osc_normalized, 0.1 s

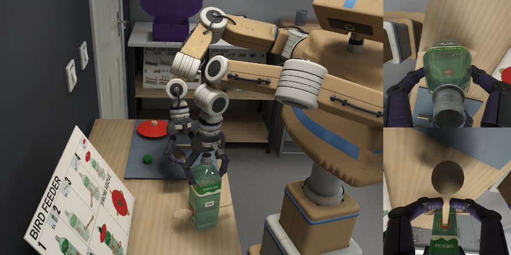R 447 -113 103, -3 37 -93, -99 -10 0, 8, tips 0 -14 130, 0 11 131. L 433 36 160, 1 0 -100, 100 10 1, 67, tips 0 43 146, 0 -40 147. Base. Camera 734 849 812, -26 -83 -50, -96 28 3

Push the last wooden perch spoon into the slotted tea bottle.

[-0.008, 0.061, -0.007, 0.000, 0.000, 0.000, 1.00, 0.000, 0.000, 0.000, 0.000, 0.000, 0.000, 0.000, 0.000, 0.000, 0.000, 0.000, 0.000, 0.18, 0.000, 0.000, 0.000, 0.000, 0.000, 0.000, 0.000, 0.000, 0.000]
